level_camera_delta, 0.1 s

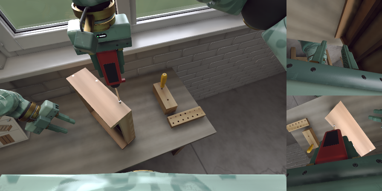R -83 242 251, 0 100 0, -97 0 -26, 42. L -308 514 208, 57 82 -3, 64 -42 65, 38. Base. Head 0 55. Camera 702, 0 82 57, 100 0 0

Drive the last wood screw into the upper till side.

R500509500500501500490 L500500501 B500500500 E500500
